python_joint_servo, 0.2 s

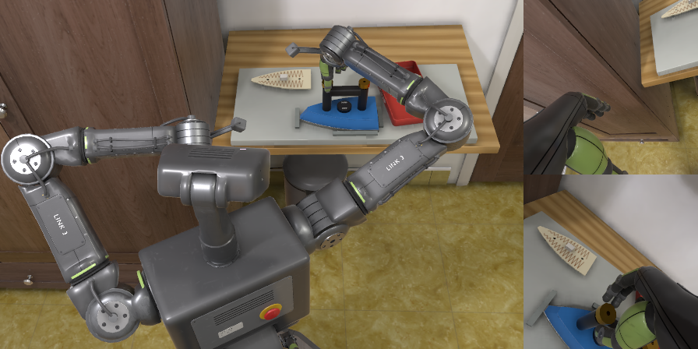R joints 6 114 12 109 90 -75 52, 418 -454 159, 1 0 -100, 88 -47 1, 32, tips 16 24 124, 24 71 126, 6 71 126, -10 40 66, -22 39 59. L joints 130 9 -83 117 96 -95 108, 310 -50 156, 0 0 -100, -100 0 0, 96, tips 15 12 123, 21 -106 124, 4 -106 125, -13 -107 122, -28 -104 102. Torso joints 248. Base. Camera -505 99 1074, 60 -22 -77, -42 -90 -7
right.servo_j([0.112, 1.984, 0.212, 1.897, 1.566, -1.310, 0.904])
right.gripper.move(0.032)
right.move_thumb(0.016, 0.024, 0.124)
right.move_index(0.024, 0.071, 0.126)
right.move_middle(0.006, 0.071, 0.126)
right.move_ring(-0.010, 0.040, 0.066)
right.move_little(-0.022, 0.039, 0.059)
left.servo_j([2.271, 0.160, -1.451, 2.038, 1.678, -1.661, 1.887])
left.gripper.move(0.096)
left.move_thumb(0.015, 0.012, 0.123)
left.move_index(0.021, -0.106, 0.124)
left.move_middle(0.004, -0.106, 0.125)
left.move_ring(-0.013, -0.107, 0.122)
left.move_little(-0.028, -0.104, 0.102)
torso.move(0.248)
base.move(0.000, 0.000, 0.000)

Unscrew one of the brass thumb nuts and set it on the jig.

right.servo_j([0.112, 1.984, 0.213, 1.898, 1.568, -1.311, 0.905])
right.gripper.move(0.023)
right.move_thumb(0.015, 0.027, 0.124)
right.move_index(0.024, 0.065, 0.126)
right.move_middle(0.006, 0.066, 0.125)
right.move_ring(-0.010, 0.040, 0.065)
